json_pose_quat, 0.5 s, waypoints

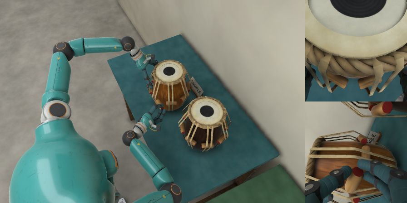R 504 172 926, 92 37 -16, -5 -30 -95, 12, tips 0 -16 145, 12 10 144, -12 18 147. L 569 348 966, 37 -41 -83, -74 -67 0, 126, tips 0 75 145, 12 -74 146, -12 -74 147. Base. Camera 204 -412 1919, 23 53 -81, 87 -49 -7
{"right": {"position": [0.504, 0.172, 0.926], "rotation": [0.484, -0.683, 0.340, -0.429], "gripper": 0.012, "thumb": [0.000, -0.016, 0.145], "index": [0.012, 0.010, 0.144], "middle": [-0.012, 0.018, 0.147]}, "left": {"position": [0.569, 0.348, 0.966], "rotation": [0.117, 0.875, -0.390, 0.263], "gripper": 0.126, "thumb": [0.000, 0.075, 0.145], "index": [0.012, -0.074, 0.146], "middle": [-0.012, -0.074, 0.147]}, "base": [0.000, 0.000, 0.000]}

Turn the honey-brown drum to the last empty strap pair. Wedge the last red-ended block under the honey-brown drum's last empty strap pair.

{"right": {"position": [0.528, 0.204, 0.923], "rotation": [0.515, -0.713, 0.275, -0.388], "gripper": 0.000, "thumb": [0.000, -0.010, 0.143], "index": [0.012, 0.009, 0.144], "middle": [-0.012, 0.007, 0.144]}}
